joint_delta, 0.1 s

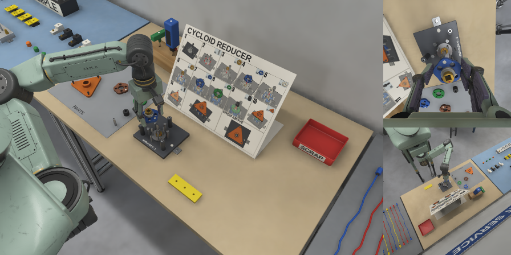R joints -79 112 70 116 -118 -98 -117, 604 99 112, 0 1 -100, -96 27 0, 57. Torso joints 584. Base. Camera 198 -431 831, 48 42 -77, 64 -76 -2

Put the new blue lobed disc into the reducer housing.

R526501513518501524467491 B500500500
